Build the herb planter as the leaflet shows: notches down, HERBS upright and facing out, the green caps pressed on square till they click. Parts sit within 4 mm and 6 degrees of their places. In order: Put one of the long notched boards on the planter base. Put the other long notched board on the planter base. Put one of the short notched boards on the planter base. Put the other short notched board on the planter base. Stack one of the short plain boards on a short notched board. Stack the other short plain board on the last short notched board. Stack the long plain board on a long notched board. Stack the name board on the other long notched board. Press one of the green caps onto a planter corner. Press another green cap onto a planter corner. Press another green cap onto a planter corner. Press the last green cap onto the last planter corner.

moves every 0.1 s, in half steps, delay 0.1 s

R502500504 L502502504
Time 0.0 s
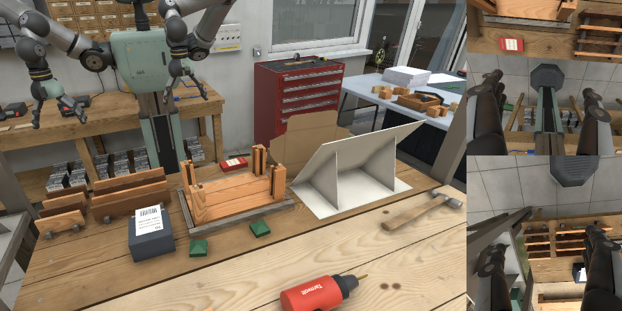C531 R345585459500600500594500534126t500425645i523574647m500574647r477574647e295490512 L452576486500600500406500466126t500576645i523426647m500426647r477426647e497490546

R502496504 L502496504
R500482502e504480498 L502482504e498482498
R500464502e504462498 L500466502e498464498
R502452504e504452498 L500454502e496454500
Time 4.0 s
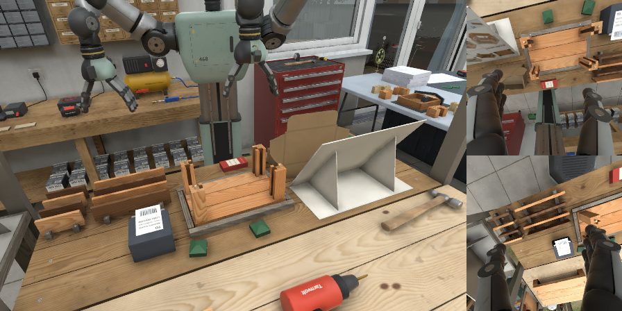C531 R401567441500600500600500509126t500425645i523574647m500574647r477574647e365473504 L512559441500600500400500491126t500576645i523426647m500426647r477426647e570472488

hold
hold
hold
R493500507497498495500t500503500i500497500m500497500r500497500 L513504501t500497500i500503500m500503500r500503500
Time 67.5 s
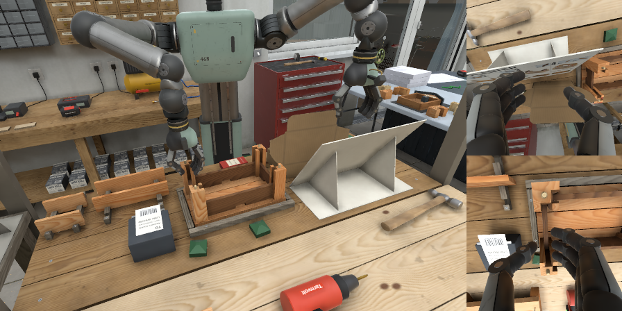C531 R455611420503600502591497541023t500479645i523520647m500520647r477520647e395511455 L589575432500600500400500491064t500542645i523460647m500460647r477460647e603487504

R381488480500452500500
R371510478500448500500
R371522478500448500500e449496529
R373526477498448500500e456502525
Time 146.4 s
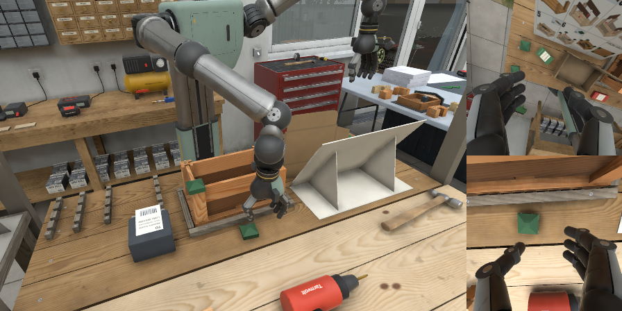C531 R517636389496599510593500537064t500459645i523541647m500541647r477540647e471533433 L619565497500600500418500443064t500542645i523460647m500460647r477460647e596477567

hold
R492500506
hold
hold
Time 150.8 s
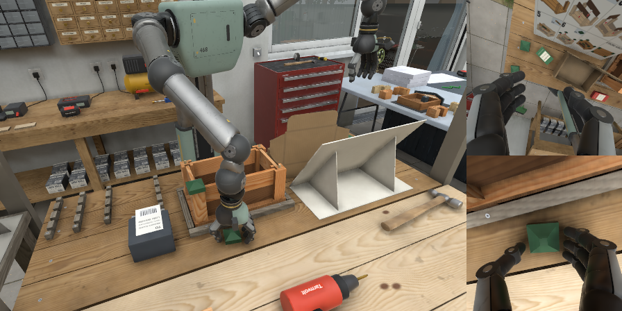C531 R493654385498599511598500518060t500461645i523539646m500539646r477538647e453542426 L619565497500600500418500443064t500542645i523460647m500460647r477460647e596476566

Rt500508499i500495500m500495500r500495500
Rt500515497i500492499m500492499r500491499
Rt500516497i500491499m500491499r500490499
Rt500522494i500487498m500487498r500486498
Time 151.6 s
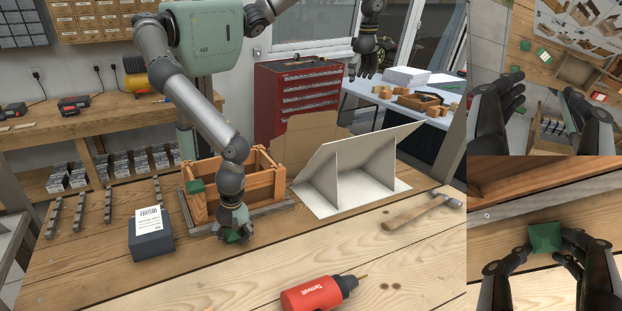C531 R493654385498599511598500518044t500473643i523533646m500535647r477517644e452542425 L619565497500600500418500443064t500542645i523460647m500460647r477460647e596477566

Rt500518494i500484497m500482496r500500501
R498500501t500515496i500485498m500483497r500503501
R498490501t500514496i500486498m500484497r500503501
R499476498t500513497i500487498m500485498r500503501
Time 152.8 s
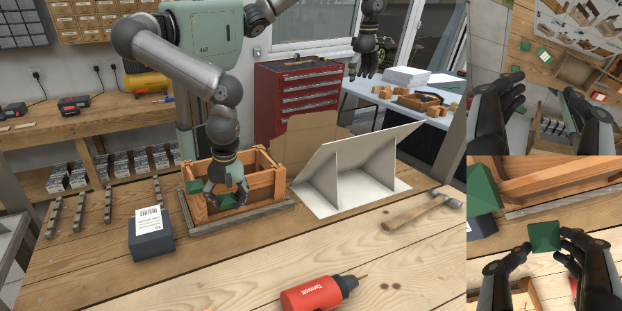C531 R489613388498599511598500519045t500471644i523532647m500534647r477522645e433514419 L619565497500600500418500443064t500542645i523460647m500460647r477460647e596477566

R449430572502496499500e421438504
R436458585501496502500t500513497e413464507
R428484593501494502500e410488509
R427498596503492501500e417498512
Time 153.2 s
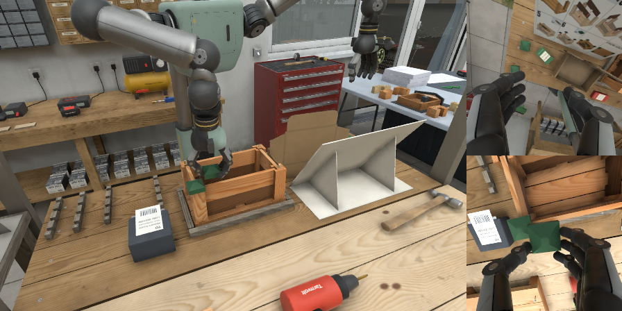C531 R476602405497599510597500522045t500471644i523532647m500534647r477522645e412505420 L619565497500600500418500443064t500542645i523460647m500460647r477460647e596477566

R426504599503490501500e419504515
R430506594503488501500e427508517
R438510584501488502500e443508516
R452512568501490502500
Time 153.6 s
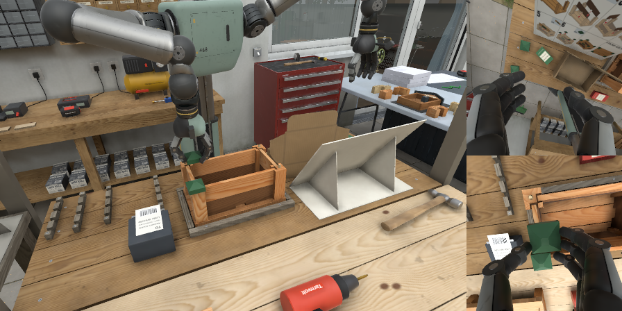C531 R461603425497599511595500530045t500471645i523532647m500534647r477522645e395506424 L619565497500600500418500443064t500542645i523460647m500460647r477460647e596477566

R466514546
R478512532502496499500
R486508519
R493504512
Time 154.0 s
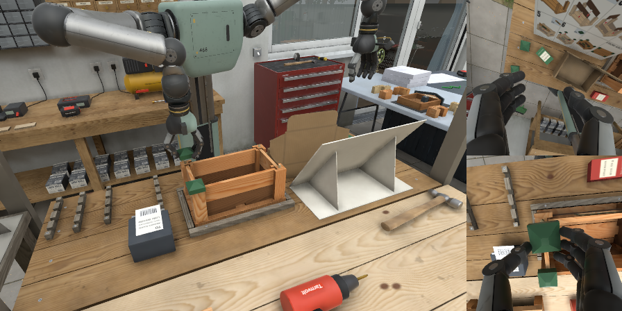C531 R456605432497599511594499534045t500471645i523532647m500534647r477522645e390508426 L619565497500600500418500443064t500542645i523460647m500460647r477460647e596477566

R496502505501500502500
hold
hold
hold
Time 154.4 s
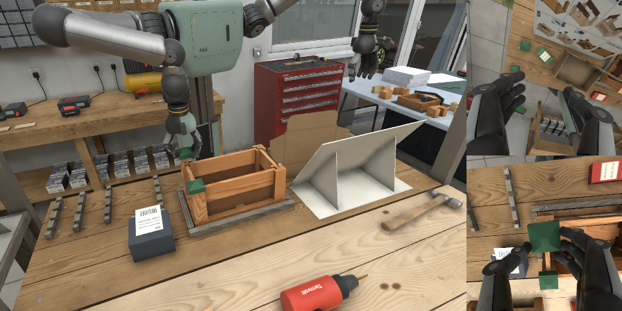C531 R456605432496599512594500534045t500471645i523532647m500534647r477522645e390508426 L619565497500600500418500443064t500542645i523460647m500460647r477460647e596477566

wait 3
R496508508500502500500
R493516514500506500500
R491528518498508501500
R489536517498506501500
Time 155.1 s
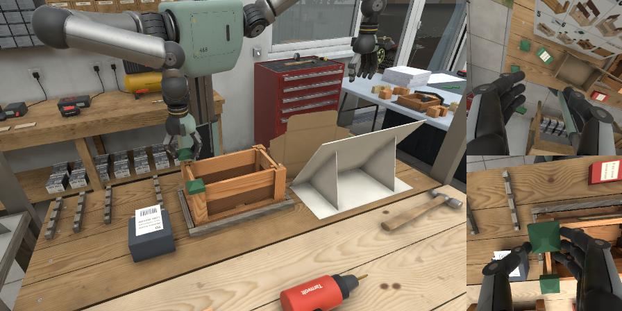C531 R455608435496599511595500530045t500471645i523532647m500534647r477522645e390510425 L619565497500600500418500443064t500542645i523460647m500460647r477460647e596477566

R492534510
R496526505499502498500
R498522501
R498520501
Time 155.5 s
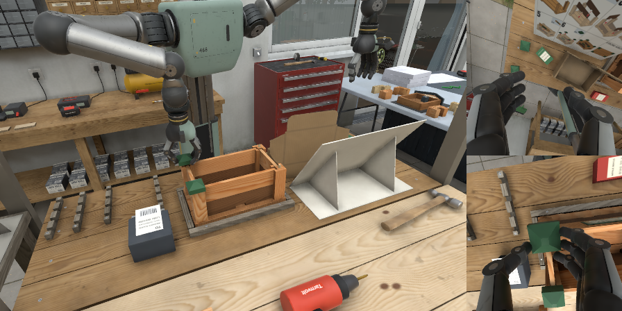C531 R454614436496599511596500529045t500471645i523532647m500534647r477522645e390513425 L619565497500600500418500443064t500542645i523460647m500460647r477460647e596477566

R498516501
R498512501
R498512501
hold
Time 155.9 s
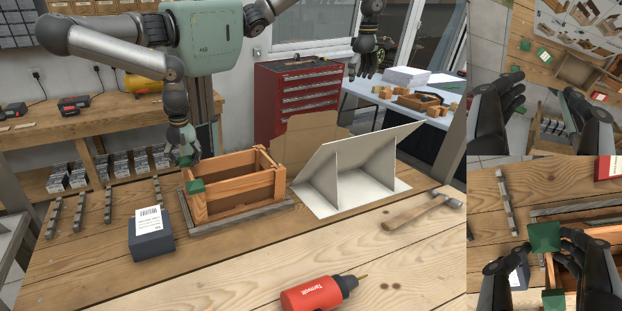C531 R454616436497599511596500529045t500471645i523532647m500533647r477522645e390514425 L619565497500600500418500443064t500542645i523460647m500460647r477460647e596477566

hold
R497502502
R497496502
R498496501
hold
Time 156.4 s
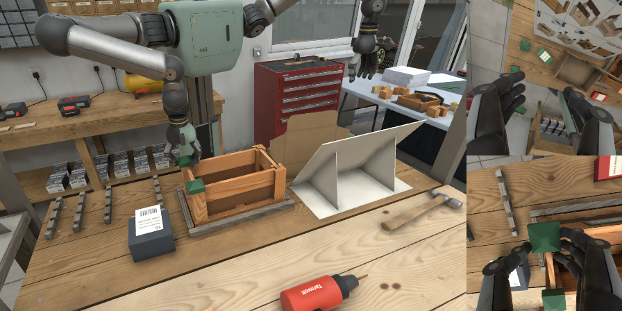C531 R454615436496599511596500529045t500471645i523532647m500534647r477522645e390514425 L619565496500600500418500443064t500542645i523460647m500460647r477460647e596477566

hold
Rt500506498i500495499m500494499 L502510503500494500500
R498500501t500500499i500499500m500499500 L508526504500486500500
Rt500499500i500501500m500501500 L519548507500474500500
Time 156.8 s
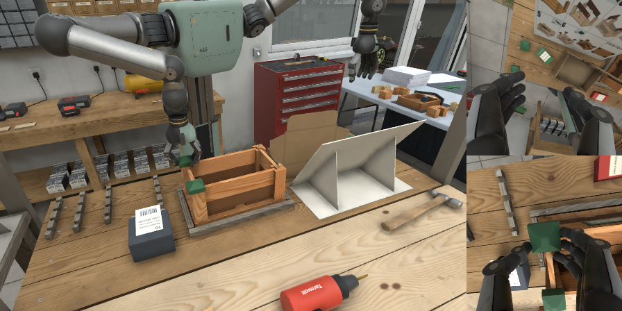C531 R454615436497599511596500529046t500471645i523533647m500534647r477522645e390514425 L619567497500600500420500440064t500542645i523460647m500460647r477460647e596478566

Rr500501500 L527570508500464500500e526552492
Rt500499500i500501500m500501500r500502500 L535592510500452500500e531568492
R499500503m500499500 L543606510499442498500e531580489
R499490503t500496500i500503500m500503500r500504500 L544610509499438498500e527584487
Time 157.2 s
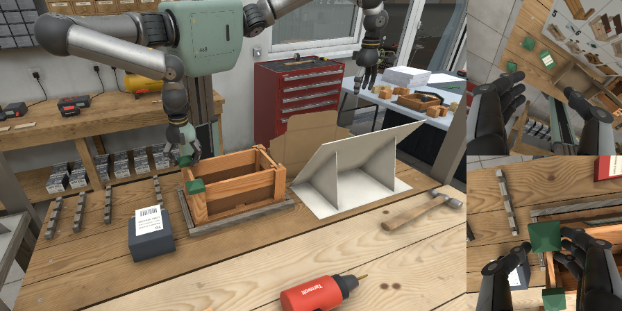C531 R454615436496599511596500529049t500469645i523535647m500536647r477523645e390514425 L626583498500600501441500419064t500542645i523460647m500460647r477460647e602492564

R498474501t500492500i500506500m500506500r500511501 L545612511499438498500e522584486
R501450497497500499500t500490500i500508499m500508499r500515501e496470505 L544610512499438498500e516580480
R504430492494500499500i500505499m500505499 L544612512499438498500e512584478
R511424488491500497500m500501499 L544610512497438499500e505574471
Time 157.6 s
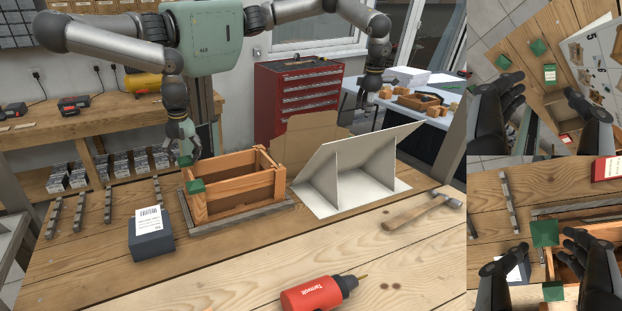C531 R454607435497600509596500529062t500462645i523540647m500541647r477534646e388508426 L636607500500600501485501401064t500542645i523460647m500460647r477460647e606510561

R513432484488500496500i500499500m500499500r500504500e501456509 L543608510497440499500e500568467
R510452486489500498500m500498500e504462507 L536590507499450498500
R506470491492500498500e505478504 L526572507499462498500
R503482493 L518548502499472498500
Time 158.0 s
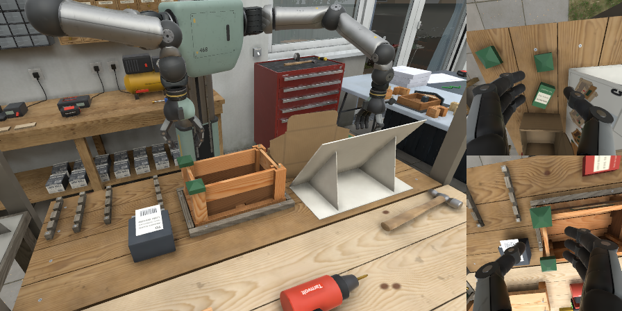C531 R457594431499600501596500529064t500459645i523541646m500541647r477540646e387501428 L645629503499600501526501403064t500542645i523460647m500460647r477460647e606523555

R501492497 L511534502499480498500
L506520501499488498500
L502510503
L501504502
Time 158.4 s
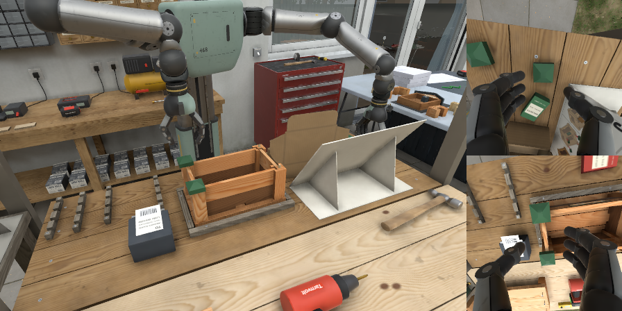C531 R458592431500600500596500529064t500459645i523540646m500541647r477540646e387501428 L648635503500600500538500408064t500542645i523460647m500460647r477460647e605527553

L499502503500500500500
R497502502499500498500
hold
hold
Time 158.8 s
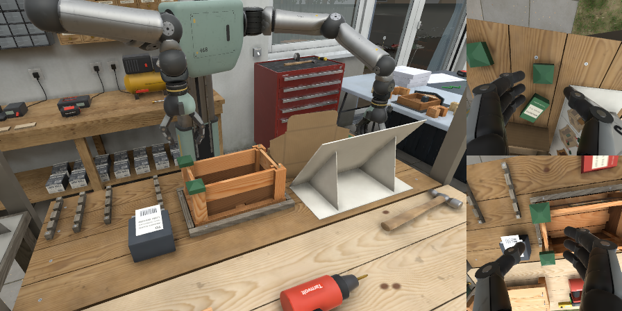C531 R457592431500600500596500529064t500459645i523540646m500541647r477540646e387501429 L648636503500600500539500408064t500542645i523460647m500460647r477460647e605527552

hold
L498500501
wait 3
L498500501
hold
L498500501
hold
hold
L497510502500498500500
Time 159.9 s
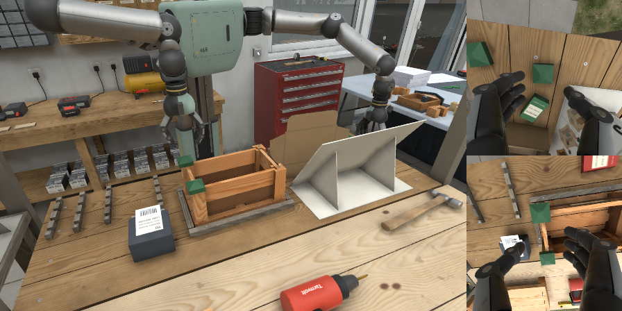C531 R457592431500600500596500529064t500459645i523540646m500541647r477540646e387501429 L648635503500600500538500408064t500542645i523460647m500460647r477460647e605527552

L496520505500496500500
L496538505500496500500
L497550507499496498500
L496552505499496498500
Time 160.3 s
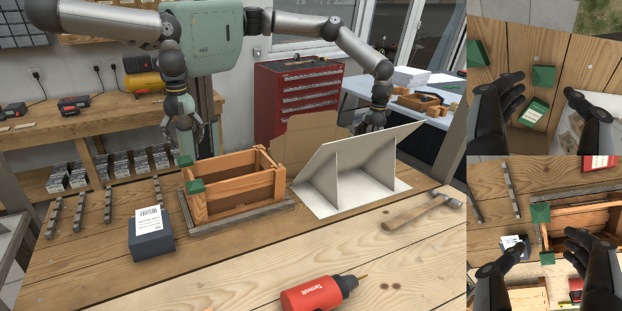C531 R457592431500600500596500529064t500459645i523540646m500541647r477540646e387501429 L648643503500600500541500409064t500542645i523460647m500460647r477460647e604532551

L498548504
L497540502
L497528502500500500500t500498500i500502500m500502500r500502500
L498516501t500499500i500501500m500501500r500501500
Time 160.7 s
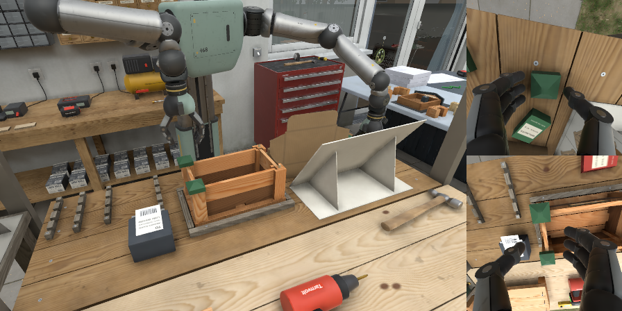C531 R457592431500600500596500529064t500459645i523540646m500541647r477540646e387501429 L648651504500600500542500409063t500542645i523461647m500461647r477461647e602537548

L499510503t500494500i500503500m500503500r500503500
Lt500499500i500501500m500501500r500501500
Lt500498500i500501500m500501500r500501500
Lt500491499i500505499m500505499r500505499
Lt500499500i500502500m500502500r500502500
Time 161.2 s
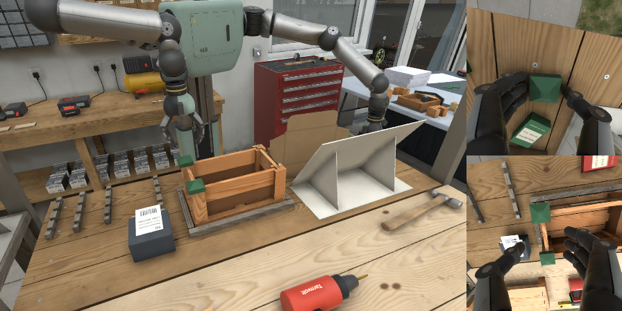C531 R457592431500600500596500529064t500459645i523540646m500541647r477540646e387501429 L648652504500600500542500409059t500539645i523462647m500462647r477462647e602538547

Lt500495500i500503500m500503500r500503500
Lt500499500i500502500m500502500r500502500
Lt500495500i500505500m500505500r500505500
Li500505500m500505500r500505500
Lt500495500i500505500m500505500r500505500
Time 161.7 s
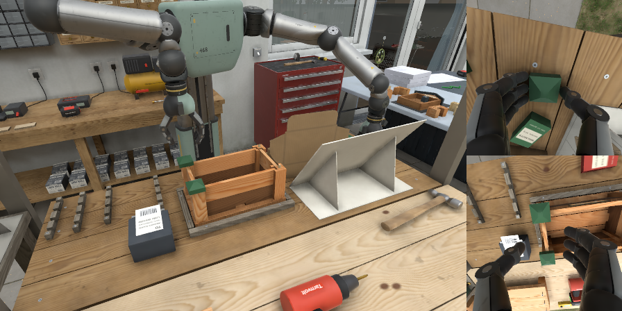C531 R457592431500600500596500529064t500459645i523540646m500541647r477540646e387501429 L648652504500600500542500409048t500533645i523467647m500467647r477467647e602538547

Li500502500m500502500r500502500
Lt500485497i500506499m500506499r500506499
Lt500475492i500512497m500512497r500512497
Lt500473491i500514497m500514497r500514497
Li500515496m500515496r500515496
Lt500476492i500515497m500515497r500515497
Li500514497m500514497r500514497
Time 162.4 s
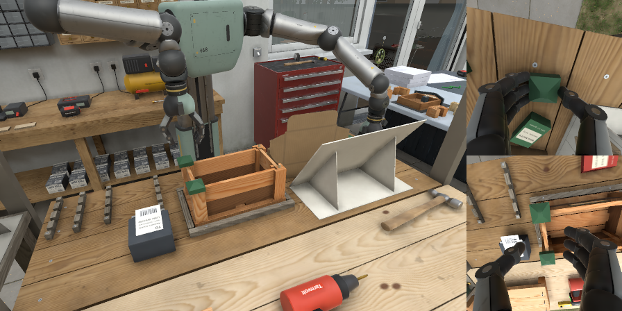C531 R457592431500600500596500529064t500459645i523540646m500541647r477540646e387501429 L648652504500600500542500409044t500531645i523469647m500469647r477469647e602538547

Lt500477493
L498498501i500513497m500513497r500513497
L498488501t500478493
L497472502
L494444499
L491420494
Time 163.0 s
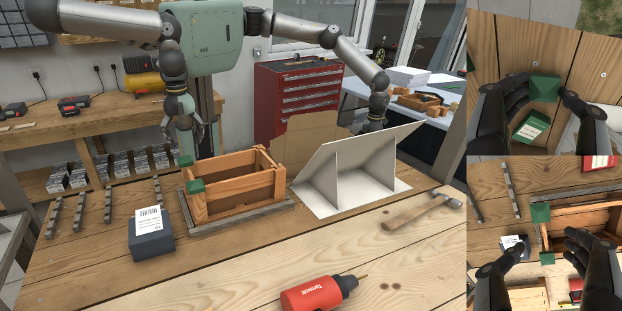C531 R458592431500600500596500529064t500459645i523540646m500541647r477540646e387501429 L648648504500600500542500409044t500531645i523469647m500469647r477469647e604534550

L486396483
L478386474
L468384466501502502500
L461384459
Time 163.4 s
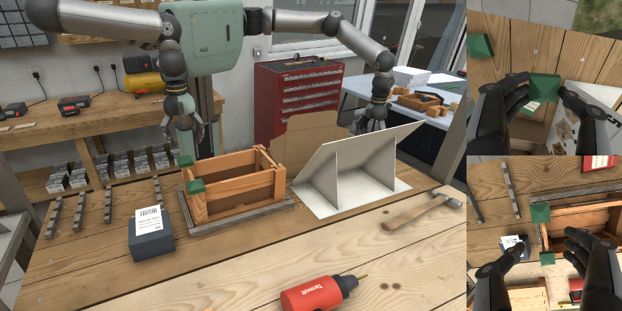C531 R457592431500600500596500529064t500459645i523540646m500541647r477540646e387501429 L644625499500600500542499409044t500531645i523469647m500469647r477469647e606520555

L455390453500502500500
L449396448500502500500e490444473
L441402443503502501500e481434457
L434408440503502501500e474428450
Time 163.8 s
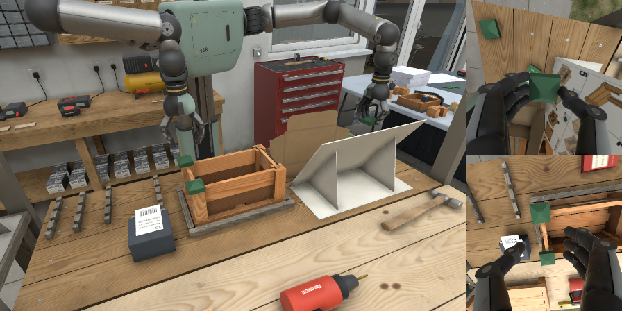C531 R458592431500600500596500529064t500459645i523540646m500541647r477540646e387501428 L634602488500600499541499409044t500531645i523469647m500469647r477469647e604507551

L428416438e470434448
L421422435500502500500e466436448
L415432434e462444443
L410442433500502500500e455446439
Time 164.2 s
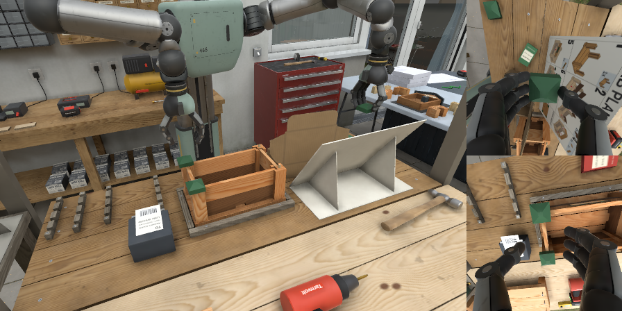C531 R457592431500600500596500529064t500459645i523540646m500541647r477540646e387501428 L619584473501600500539500408044t500531645i523469647m500469647r477469647e598493542

L403454433501502502500e452456438
L398464433e453470435
L395478435500502500500e448472436
L393490436e445480435
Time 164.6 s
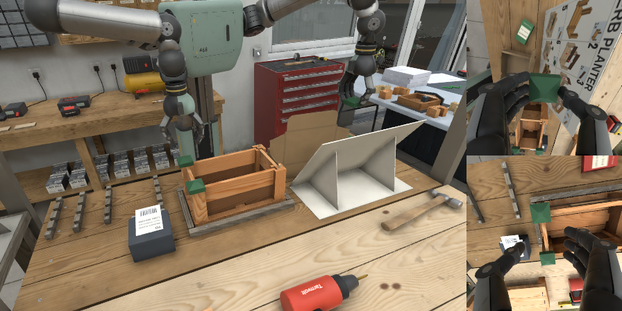C531 R457592431500600500596500529064t500459645i523540646m500541647r477540646e387501428 L598574458500600500538500408044t500531645i523469647m500469647r477469647e587485529

L388504440498502501500e450498435
L389518444
L389530449500502500500
L391540452500502500500
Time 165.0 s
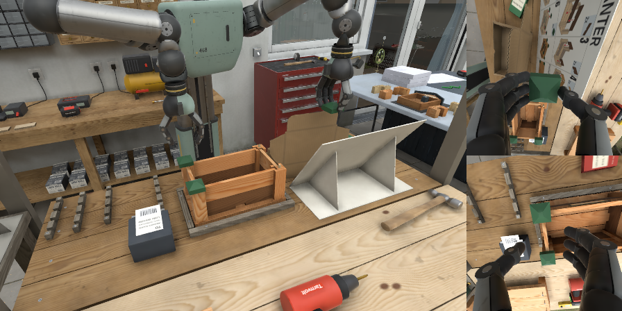C531 R457592431500600500596500529064t500459645i523540646m500541647r477540646e387501429 L573576444501600500537500407044t500531645i523469647m500469647r477469647e577486515

L393548454498502501500
L395556457498502501500
L400564461498502501500
L405572465
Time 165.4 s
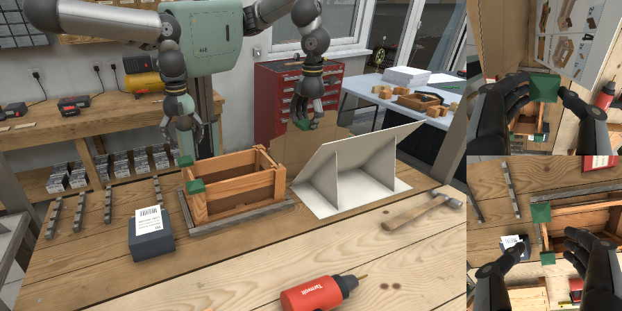C531 R457592430500600500596500529064t500459645i523540646m500541647r477540646e387501429 L550587434500600500536500407044t500531645i523469647m500469647r477469647e565495502

L421568468500502500500
L437562474
L458548484
R502500503 L474536493498502501500
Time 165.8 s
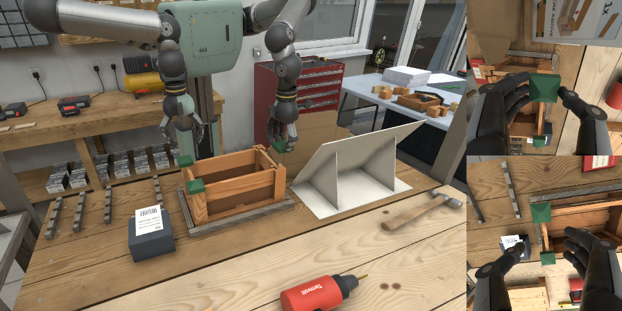C531 R457592430501600500596500529064t500459645i523540646m500541647r477540646e387501428 L534601426500600501535501406044t500531645i523469647m500469647r477469647e554505493

L486522497
L496512501
L498504501
hold
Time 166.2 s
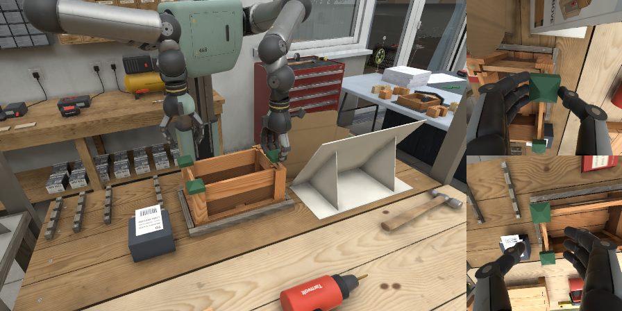C531 R457592430500600500596500529064t500459645i523540646m500541647r477540646e387501428 L531605425500600500534500406044t500531645i523469647m500469647r477469647e552507492

hold
hold
hold
hold
L503502505
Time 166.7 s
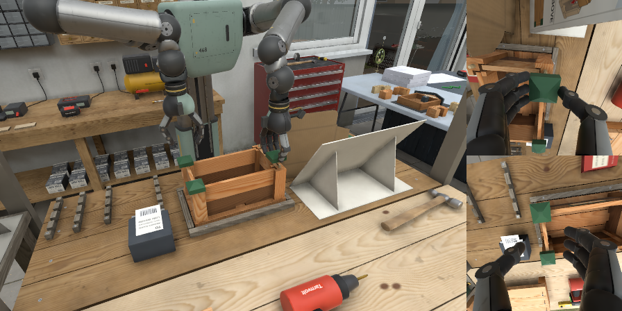C531 R457592430500600500596500529064t500459645i523540646m500541647r477540646e387501428 L531605425500600500534500406044t500531645i523469647m500469647r477469647e552507492

hold
L502500506
hold
hold
